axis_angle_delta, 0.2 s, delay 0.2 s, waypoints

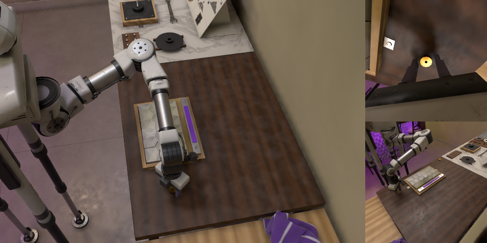R 571 -243 17, 0 1 -100, 52 -86 -1, 41. Base. Camera 413 -822 1154, 20 59 -78, 95 -31 0

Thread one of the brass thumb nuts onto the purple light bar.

position: 0.0 0.0 0.0; rotation: -0.04 -0.08 -1.00 0.5; gripper: 0.1
base: 0.0 0.0 0.0
